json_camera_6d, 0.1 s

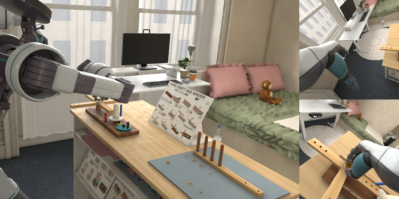R -342 -12 2149, -8 95 29, 73 -14 66, 23, tips 21 35 153, 33 80 154, 8 79 154. L -710 -302 2097, -7 95 29, -19 28 -94, 119, tips 21 14 152, 30 -130 154, 6 -130 154. Base. Camera 755, 7 -95 -29
{"right": {"position": [-0.342, -0.012, 2.149], "rotation": [-0.673, -0.272, 0.688, 0.735, -0.139, 0.664], "gripper": 0.023, "thumb": [0.021, 0.035, 0.153], "index": [0.033, 0.080, 0.154], "middle": [0.008, 0.079, 0.154]}, "left": {"position": [-0.710, -0.302, 2.097], "rotation": [0.980, 0.116, -0.160, -0.186, 0.276, -0.943], "gripper": 0.119, "thumb": [0.021, 0.014, 0.152], "index": [0.030, -0.130, 0.154], "middle": [0.006, -0.130, 0.154]}, "base": [0.000, 0.000, 0.000]}

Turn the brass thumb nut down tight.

{"right": {"position": [-0.342, -0.012, 2.150], "rotation": [-0.250, -0.292, 0.923, 0.966, -0.010, 0.258], "gripper": 0.008, "thumb": [0.023, 0.051, 0.148], "index": [0.033, 0.074, 0.152], "middle": [0.009, 0.073, 0.151]}, "left": {"position": [-0.710, -0.302, 2.098], "rotation": [0.980, 0.115, -0.161, -0.187, 0.275, -0.943], "gripper": 0.119, "thumb": [0.021, 0.014, 0.152], "index": [0.030, -0.130, 0.154], "middle": [0.006, -0.130, 0.154]}, "base": [0.000, 0.000, 0.000]}
